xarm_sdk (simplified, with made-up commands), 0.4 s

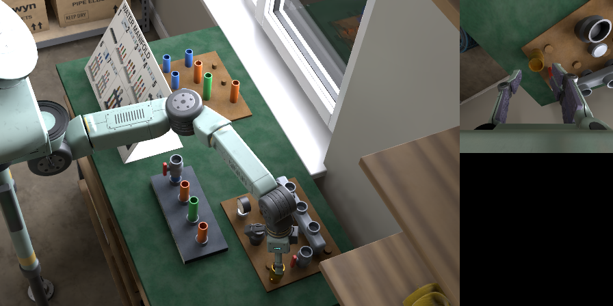R 706 -425 864, 14 -9 -99, 52 86 0, 55. Base. Camera 121 -1113 2431, 30 53 -79, 91 -40 8
arm.set_servo_cartesian([706.3, -424.9, 864.5, -179.9, 9.6, 148.8])
arm.set_gripper_position(391)
base.move(0.0, 0.0, 0.0)

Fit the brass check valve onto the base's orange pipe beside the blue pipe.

arm.set_servo_cartesian([707.0, -424.9, 856.3, -180.1, 10.0, 148.8])
base.move(-0.2, 0.2, 0.0)
